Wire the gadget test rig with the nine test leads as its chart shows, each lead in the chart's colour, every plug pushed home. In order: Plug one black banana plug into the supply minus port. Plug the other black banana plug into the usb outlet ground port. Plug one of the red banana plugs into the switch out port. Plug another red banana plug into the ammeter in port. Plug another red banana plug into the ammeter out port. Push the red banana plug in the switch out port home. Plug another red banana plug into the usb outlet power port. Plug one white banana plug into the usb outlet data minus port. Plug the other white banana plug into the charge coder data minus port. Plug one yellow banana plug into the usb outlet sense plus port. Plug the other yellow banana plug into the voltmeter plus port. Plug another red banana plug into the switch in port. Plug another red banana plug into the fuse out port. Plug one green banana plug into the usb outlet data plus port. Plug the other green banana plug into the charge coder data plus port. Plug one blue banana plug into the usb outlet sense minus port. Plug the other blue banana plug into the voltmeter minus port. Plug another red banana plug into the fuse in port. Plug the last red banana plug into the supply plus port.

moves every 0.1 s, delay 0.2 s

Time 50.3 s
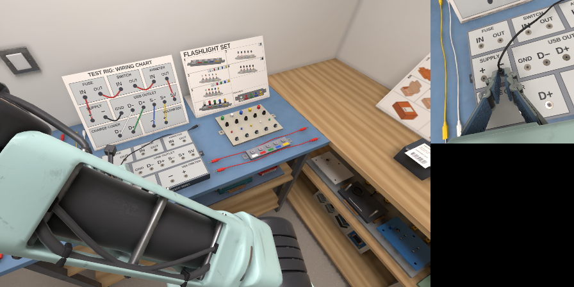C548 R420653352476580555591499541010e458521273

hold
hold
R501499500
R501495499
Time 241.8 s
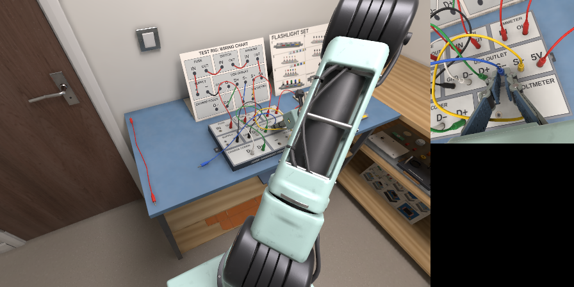C548 R565652416475581553591502541010e552527332

hold
hold
R500499500
R501495497
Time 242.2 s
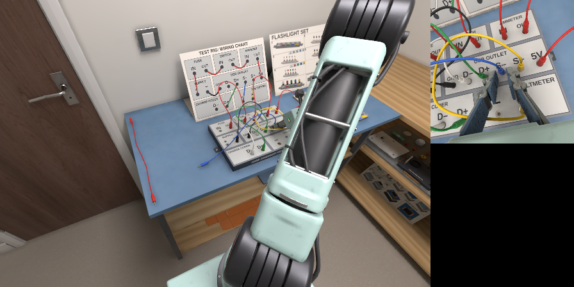C548 R565652415475582551591502541021e551527333

R502489494
R505478489
R507466485e493478478
R506456482500501500500
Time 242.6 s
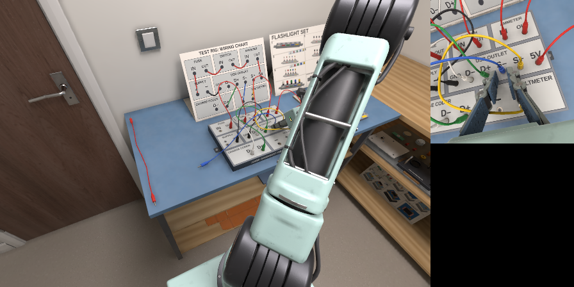C548 R566650414475582551591502541021e551525331

R505451482501503499500
R499454486503506498500
R493462489505510497497
R486474493508515497500
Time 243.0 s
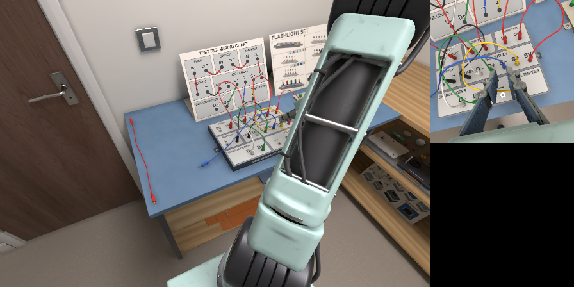C548 R569629406478581554593500538021e545514320

R481483496509518496500
R483492496507516497500
R487497497504513498500
R490499498503512499500
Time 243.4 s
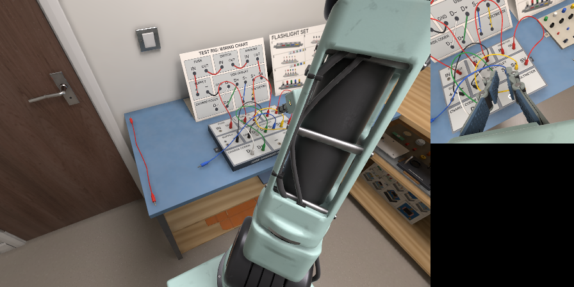C548 R562618403496575566599492515018e535504305

R489499498503512499500
R489499497501512499500e478497499
R490500498500511500500e475499501
R491500498500511501500
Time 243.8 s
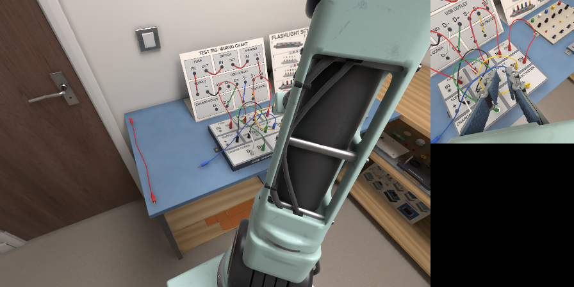C548 R558618402509572569599490498018e529501300

R491500497500511500500
R490500497500512500500
R489500498498513501500
R489500498497513502500
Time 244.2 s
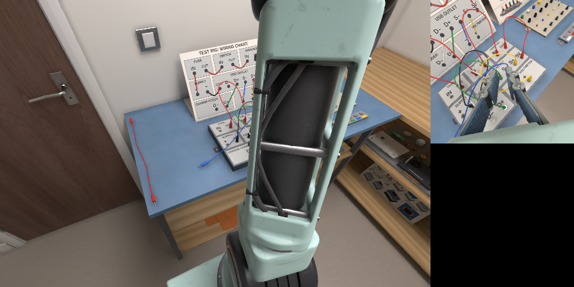C548 R553618400520572566598490482018e518501300

R487500497497513503500
R484501496495517504500
R480500495492521506500
R476499495489521508500
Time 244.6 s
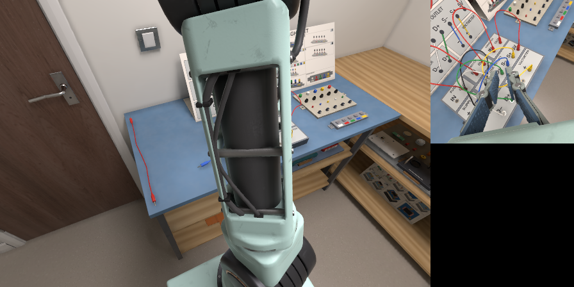C548 R548618399529575559593492464018e503503301

R477500494487520510500
R479501494486519512500
R479501494485517514500
R479501494485515516500
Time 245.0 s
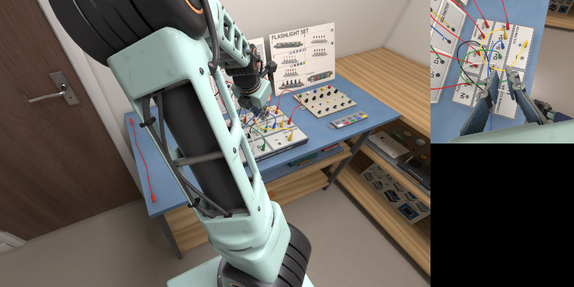C548 R537617396534588533576495435018e485509303

R479502495484513517500
R480503495484511518500
R481504494484510520500
R481504494485509521500
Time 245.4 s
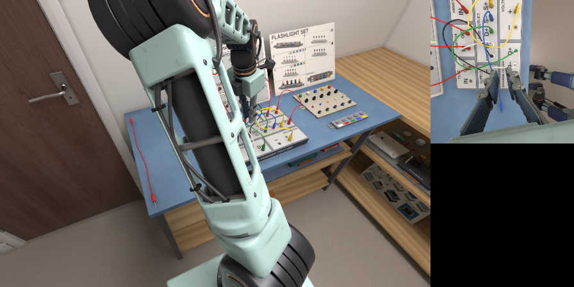C548 R528618394519598508563495423018e486513313

R481505495486507522500
R481508495487505522500
R481510495488505523500
R481513495489504522500
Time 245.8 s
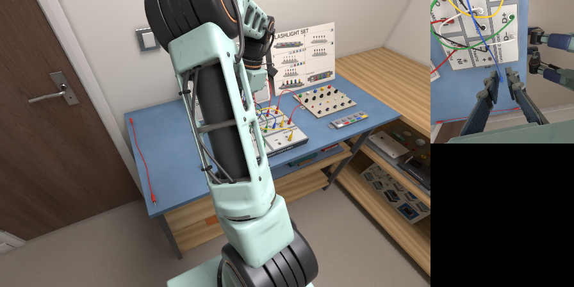C548 R518620391484597483554494416018e494519327

R481518495490503522500
R483528496491503520500e520529531
R488538496493502518500e518534531
R494545498495501513500e517536528
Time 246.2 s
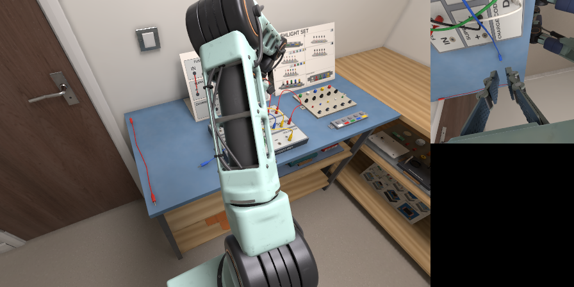C548 R509627389454583469551497414018e504527339

R499547499496501509500e516537525
R500538500498501507500e512530518
R500524500499501504500
R500511499
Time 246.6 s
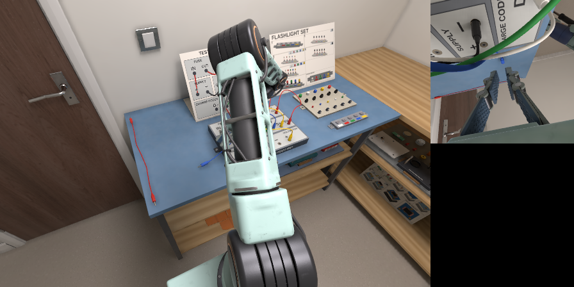C548 R507646388439570463550499414018e511544352

hold
R500500500
hold
hold
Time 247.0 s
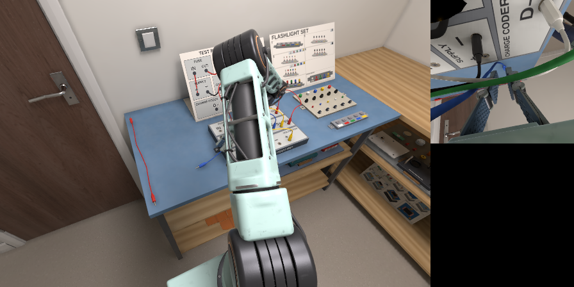C548 R507650388437569463550500413018e513549355

R495503496
R488507492501501500500
R478512487501501499500
R471516482
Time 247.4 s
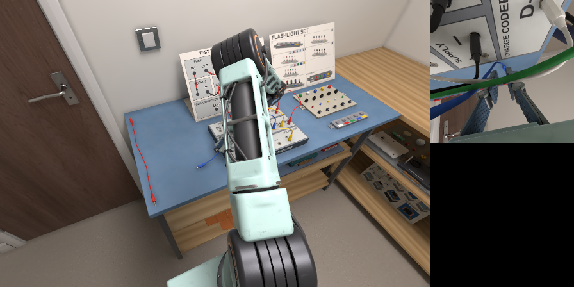C548 R505651387437569464550500413018e512548354

R469519482501501498500
R474519484
R483516489
R491512495
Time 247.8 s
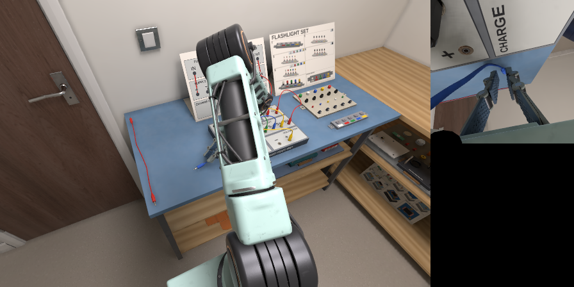C548 R493659380438571466548500412018e505546352

R495507498
R498504499
R498504499500500500491
R499504499500500500491
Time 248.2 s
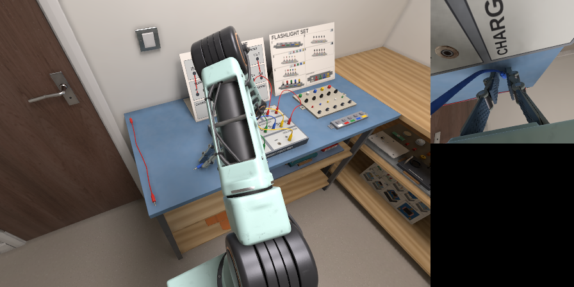C548 R490662378438571466548500412017e502547352

R499504499500500499491
R499503500500500499489
hold
hold
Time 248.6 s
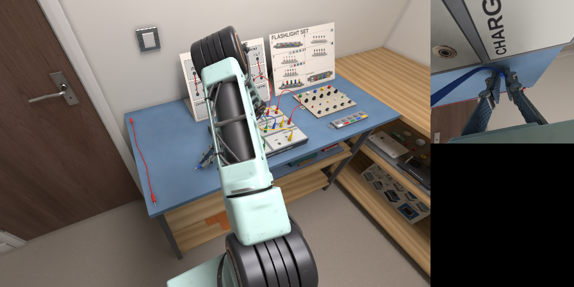C548 R489663377438571466548500412011e502546352

R499503500
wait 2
R499498500e496499499
R500490500501500500500e496493496
R503475502505498501500
R508462503508496502500
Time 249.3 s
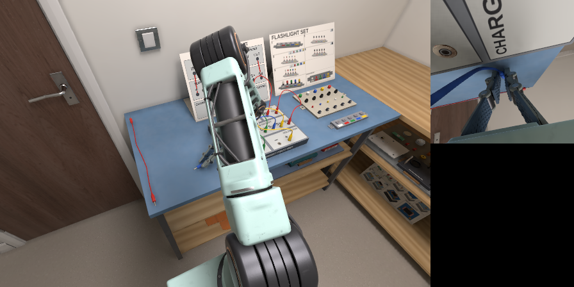C548 R489662377438571466548500412010e502546352

R515450504512494503500
R521443505514493504500
R527442504516492504500e516463470
R531444504518491504500e517466469
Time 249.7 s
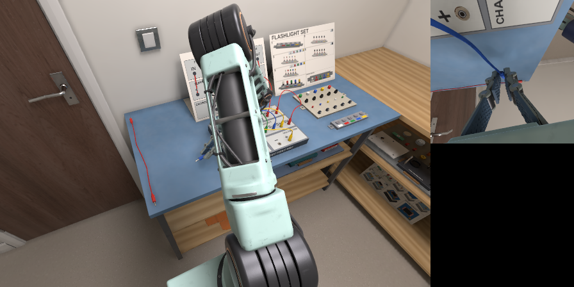C548 R492650378438573471551509415010e504534344

R536448504523488504500e521468468
R539454505528485503500e523471469
R541464505532484502500e523477471
R542472506534483501500
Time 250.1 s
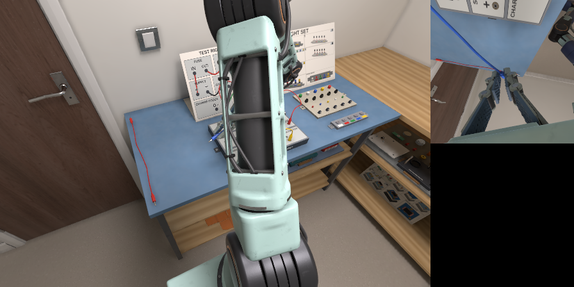C548 R504625380437576484560535428010e512517330

R542479506534483499500
R543483506534484497500
R543488506534484496500
R543492506535484494500
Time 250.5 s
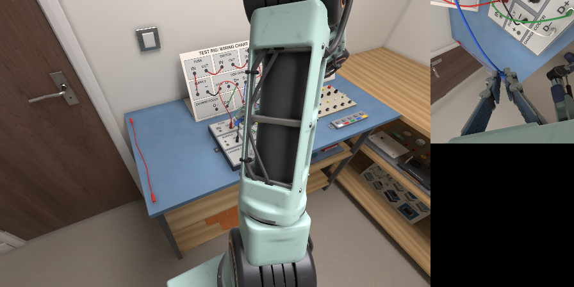C548 R523609383436577507572563470010e522509318

R544495507535484492500
R544498507534485490500
R545503507534486489500
R546508507533488488500
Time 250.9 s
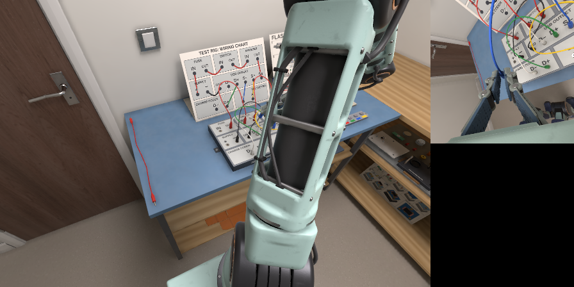C548 R544604386437570534578557528010e532508315

R543517506530490488500e530518516
R535529505524492490500
R523543504518494492500
R512552503512497494500
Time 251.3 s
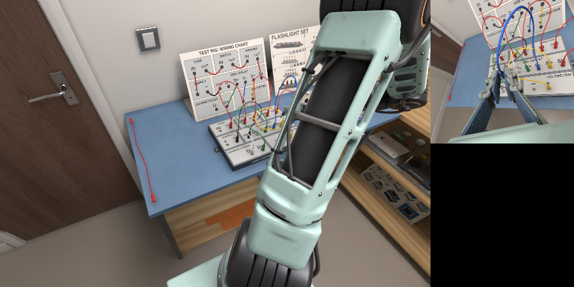C548 R564608389439559554575521562010e544513319

R503554503507499496500
R498552505504499497500
R496543507
R497533508e505522516
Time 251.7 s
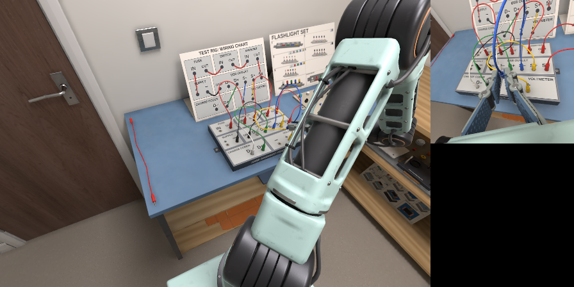C548 R571626390440552561572502569010e557527329

R497523506
R497514504
R499506502
hold
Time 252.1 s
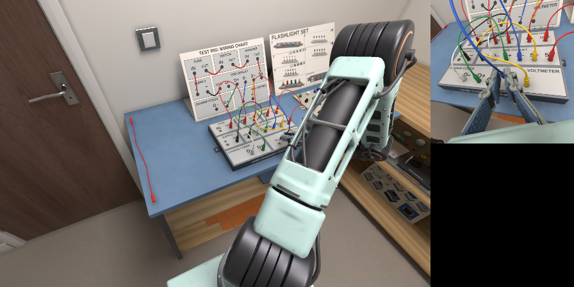C548 R569645393441551562572499570010e561537336

hold
hold
hold
hold
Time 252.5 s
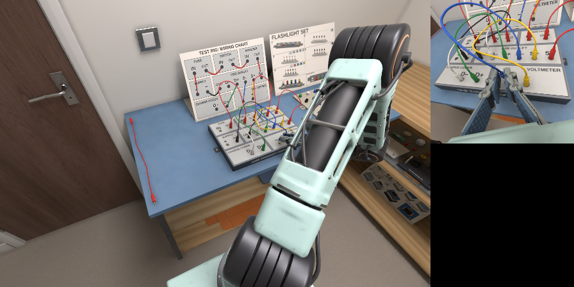C548 R569646394441552562572499570010e562538337

hold
hold
hold
hold
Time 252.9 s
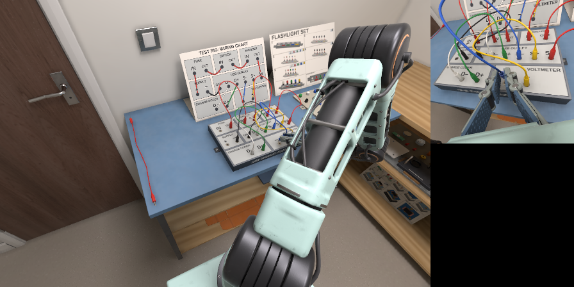C548 R569646394441552562572499570010e562538337

R500497500499500499500
R499493501496500497500
R498493502490499492500
R497495503484499487500
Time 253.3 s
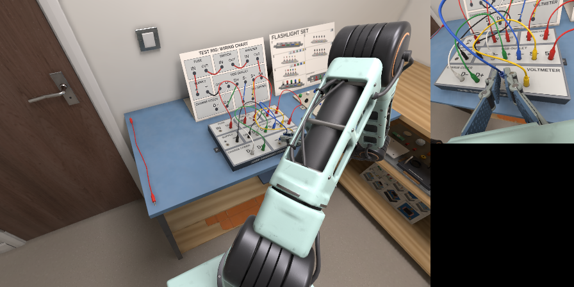C548 R569645394442553561572499569010e561537336

R498496503483500487500
R498496502485500489500
R500498501492500493500
hold
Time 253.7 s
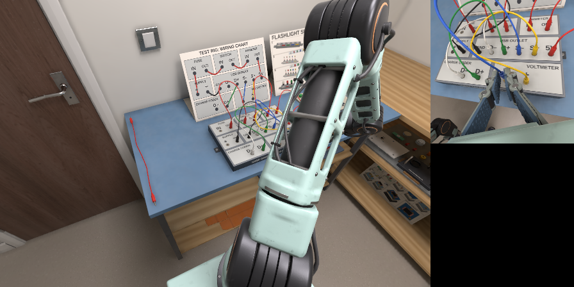C548 R568643395452574547571502570010e548529336

R500500500500500500500
hold
hold
hold
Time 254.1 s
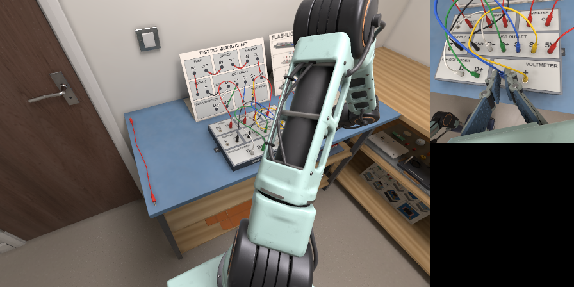C548 R568643396455578543571502570010e543526336

hold
hold
hold
R500502500
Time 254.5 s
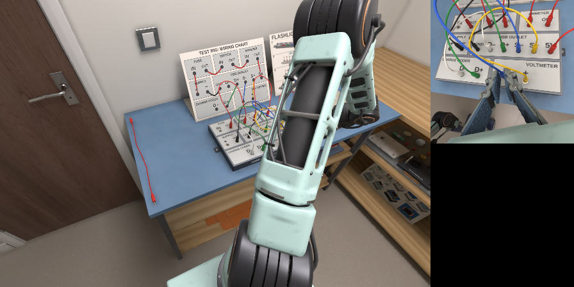C548 R568643396455578543571502570010e543526336

R500504500
R500506500500501500500
R500507500
R500508500499500500500
R500510500
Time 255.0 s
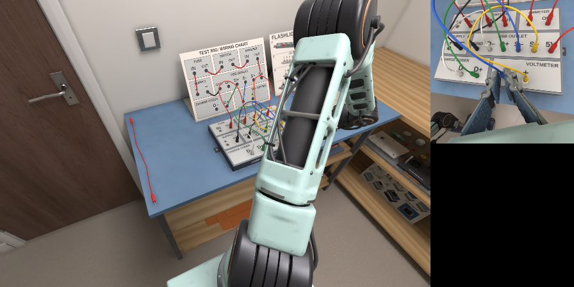C548 R568644396455578544572502570010e544527337

R500511500
R501513499499500499500
R501513499
R500513499498500498500
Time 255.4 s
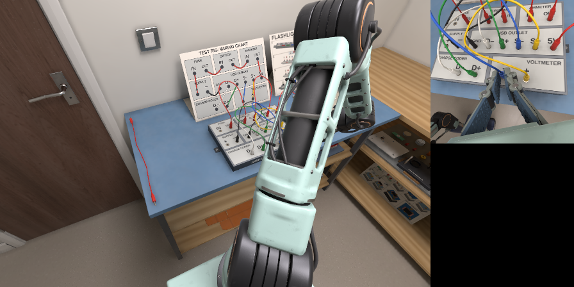C548 R568647396455578543572503570010e545529338

R500512500
hold
hold
R500505499
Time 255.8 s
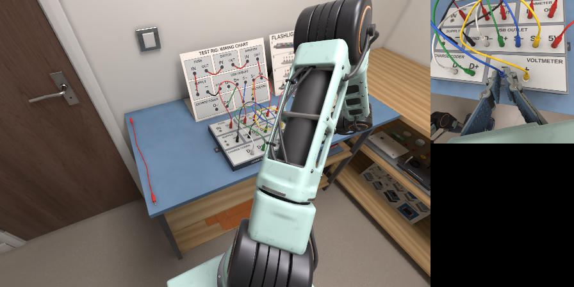C548 R568650396456579543572502570010e545531340

R500502499
R500501499
R500500499499501500510
hold
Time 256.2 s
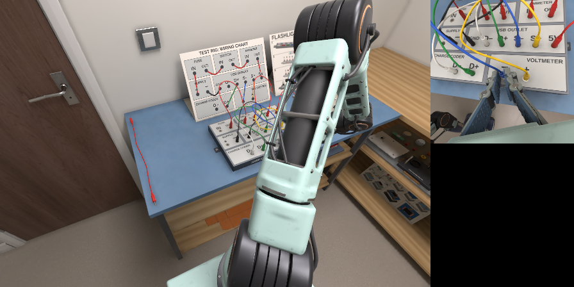C548 R568650396456579543572503570010e545530339

hold
hold
R500499500e497500502
R501494499e496498500
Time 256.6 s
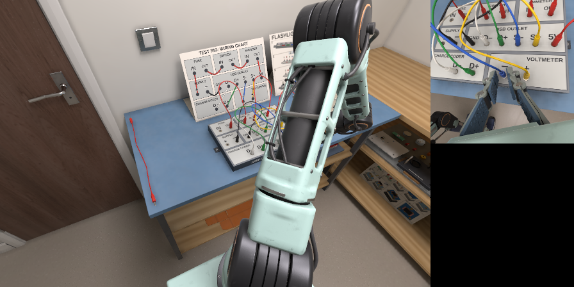C548 R568650395456579542572503569021e545530339

R503488497
R505474495
R506460494
R504448495500498499500
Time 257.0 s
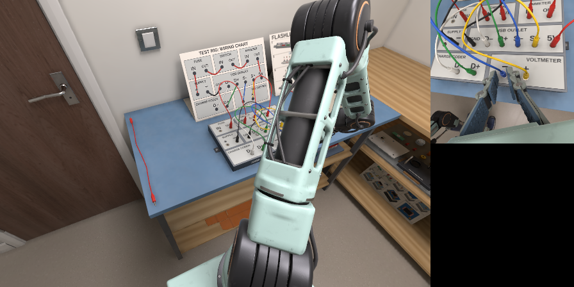C548 R569647395456579542572503569021e543529338

R503440497499497497500
R499438498498495494500e477473474
R492442500497492492497
R477453504496489490500
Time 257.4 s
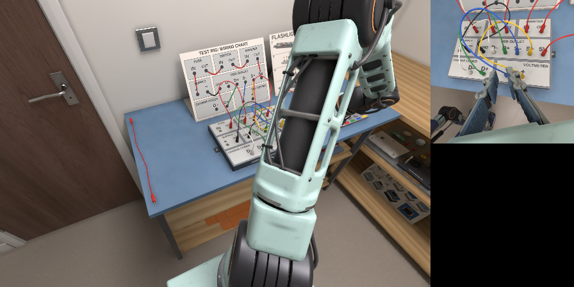C548 R571625393458581541571501571021e538517327

R463467507495488488500
R448481510495486486500
R439490511496483484500
R435496512497480482500
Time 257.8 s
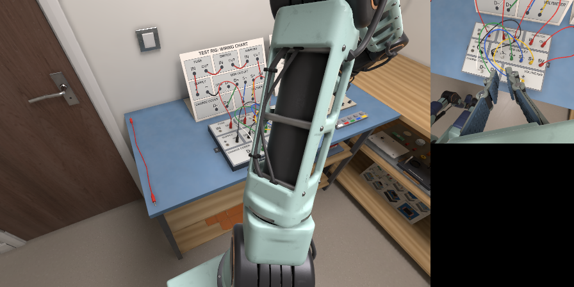C548 R564606393464587532562496579018e526508317

R435500512498477480500
R435504512500475478500e467500490
R436508512501474479500e466503494
R435514512503472479500e466505497
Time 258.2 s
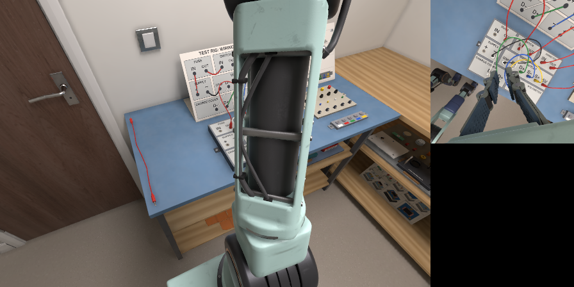C548 R533602398485597519531487594018e513504309

R437519513504472480500
R439523512505473482500
R439526512507472483500
R440527511508471484500
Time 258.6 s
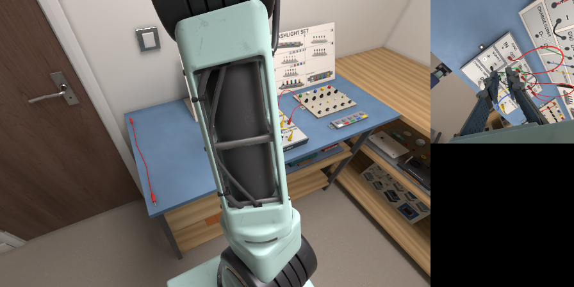C548 R505608403509597521485480597018e497506307

R440527511508471485500
R440527512509471487500e460519495
R443526512510471489500e461521493
R445525511510471489500
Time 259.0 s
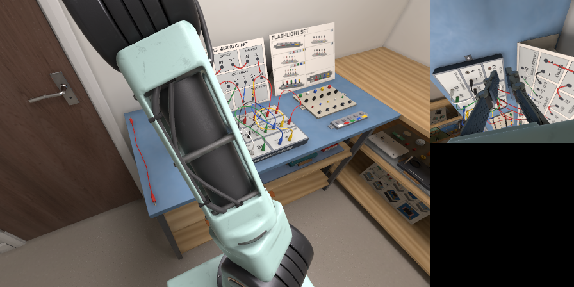C548 R478619408520590538441481578018e481513307

R446524510510472490500
R448523510510473492500
R449523510509473494500
R451522510509473494500
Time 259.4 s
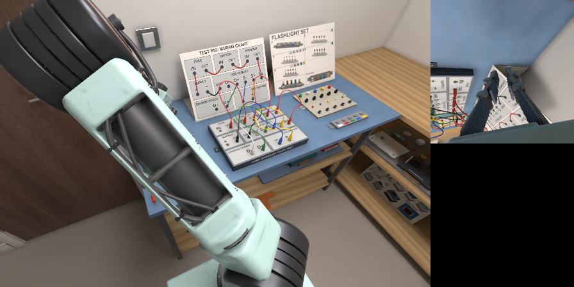C548 R453631413514580558411485543018e464523304

R453521510509473495500
R454520510509474496500
R457519510509475497500
R461518508508477498500
